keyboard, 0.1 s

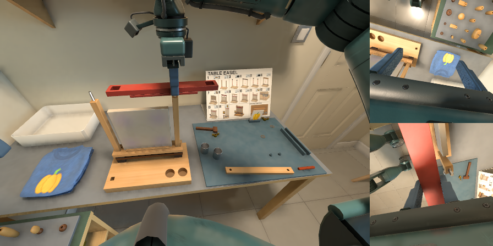R -28 176 349, 0 100 0, -10 0 99, 35. L -340 167 122, 0 100 0, -99 0 -17, 110. Base. Camera 576, 0 66 75, 100 0 0

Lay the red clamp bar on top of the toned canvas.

R> a21 r3 w7 x35
